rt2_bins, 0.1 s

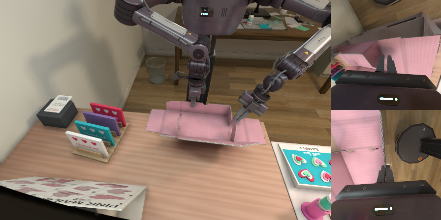R 400 -60 909, 0 -1 -100, -100 4 0, 2. L 453 141 889, 14 -46 -88, 41 83 -37, 8. Base. Camera 1036 -110 1498, -70 -9 -71, -11 99 -2

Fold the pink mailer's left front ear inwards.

0 128 128 128 128 128 128 255 131 128 134 136 134 134 162 128 128 128
